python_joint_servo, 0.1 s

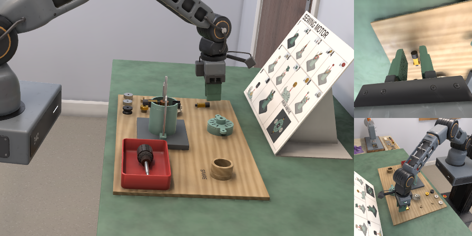R joints -33 57 66 -3 52 28, 569 319 849, 10 1 -100, 12 -99 0, 25. Torso joints 482. Base. Camera 505 -1205 1409, -2 92 -39, 99 5 8
arm.servo_j([-0.573, 0.991, 1.150, -0.053, 0.914, 0.481])
arm.gripper.move(0.025)
torso.move(0.482)
base.move(0.000, 0.000, 0.000)

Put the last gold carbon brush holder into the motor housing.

arm.servo_j([-0.572, 1.021, 1.149, -0.054, 0.885, 0.483])
